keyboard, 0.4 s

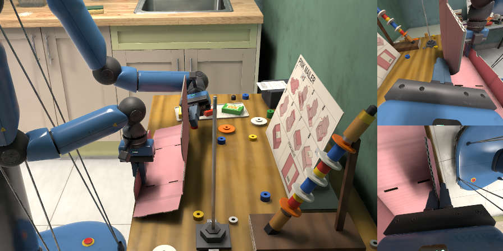R -153 737 1040, 4 100 -1, -100 4 6, 7. L 5 634 1203, -8 18 -98, -95 29 14, 0. Base. Camera 753, -1 48 88, 100 2 0

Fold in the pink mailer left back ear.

R> a2 r3 k1 l15 x7 L> a41 f18 w2 i10 e2 l2
